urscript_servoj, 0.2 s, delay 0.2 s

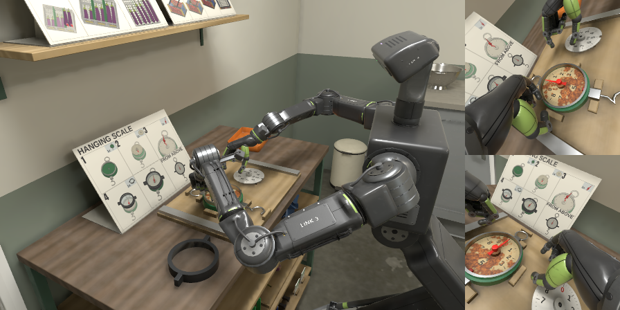R joints 84 44 -90 108 -131 49 -105, 550 -76 913, 10 35 -93, 98 14 16, 27, tips 15 17 124, 15 76 126, 7 43 74, -9 40 66, -22 39 60. L joints 60 33 -47 91 70 -78 -3, 545 110 905, -7 -5 -100, -67 74 1, 13, tips 17 -27 106, 17 -67 107, 6 -44 74, -10 -40 66, -22 -40 59. Torso joints 358. Base. Camera 89 935 1521, 37 -81 -45, -91 -40 -2
servoj([1.4591, 0.7704, -1.5646, 1.8781, -2.2876, 0.8591, -1.8315]) # right
rq_move(183) # right
set_thumb([0.015, 0.017, 0.124]) # right
set_index([0.015, 0.076, 0.126]) # right
set_middle([0.007, 0.043, 0.074]) # right
set_ring([-0.009, 0.040, 0.066]) # right
set_little([-0.022, 0.039, 0.060]) # right
servoj([1.0489, 0.5694, -0.8128, 1.5839, 1.2222, -1.3589, -0.0508]) # left
rq_move(220) # left
set_thumb([0.017, -0.027, 0.106]) # left
set_index([0.017, -0.067, 0.107]) # left
set_middle([0.006, -0.044, 0.074]) # left
set_ring([-0.010, -0.040, 0.066]) # left
set_little([-0.022, -0.040, 0.059]) # left
set_torso([0.358])
set_base([0.000, 0.000, 0.0000])

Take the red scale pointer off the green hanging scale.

servoj([1.4481, 0.8186, -1.5703, 1.8757, -2.2631, 0.7954, -1.8958]) # right
rq_move(182) # right
set_thumb([0.015, 0.017, 0.125]) # right
set_ring([-0.010, 0.040, 0.065]) # right
servoj([1.0982, 0.4462, -0.8667, 1.4764, 1.2886, -1.3827, -0.3182]) # left
set_thumb([0.018, -0.027, 0.107]) # left
set_index([0.018, -0.067, 0.108]) # left
set_little([-0.021, -0.040, 0.059]) # left
set_base([0.000, 0.000, 0.0001])
